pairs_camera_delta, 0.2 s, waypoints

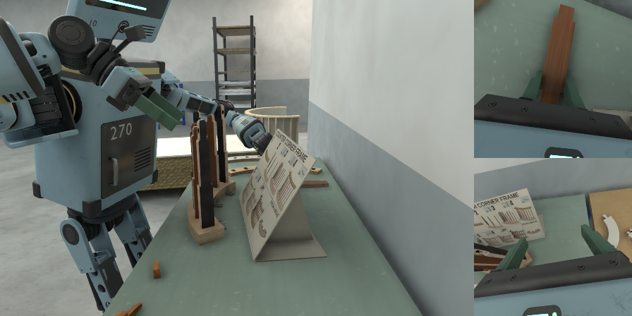R -119 -75 574, 78 58 22, 7 27 -96, 100. L 236 105 1278, 59 78 21, -1 27 -96, 39. Base. Camera 471, -2 -96 -27

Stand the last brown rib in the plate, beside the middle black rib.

R: position x=+1 y=-2 z=+1 rotation rx=+0.0 ry=+0.1 rz=+0.1 | L: position x=-2 y=-13 z=-3 rotation rx=-0.1 ry=+0.2 rz=+0.2 grip=-10 | base forward=+0 left=+0 turn_left=+0.0
